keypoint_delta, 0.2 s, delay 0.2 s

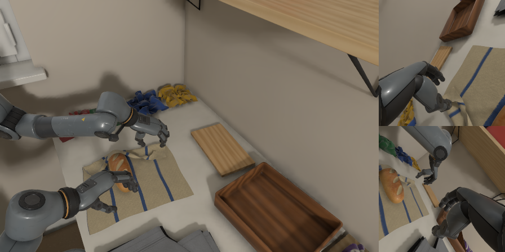R -165 579 402, 48 86 19, 46 -43 78, 50, tips 17 13 123, 27 80 125, 6 80 125, -16 80 121. L -114 640 670, 1 97 24, -99 3 -11, 50, tips 17 -14 124, 27 -80 125, 6 -80 125, -16 -80 121. Camera 740, 2 64 77, 100 -3 0

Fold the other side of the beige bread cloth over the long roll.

R507509494442515516476518504i500500500m500500500r500500500 L500500500505500501496500500t500500500i500500500m500501500r500500500
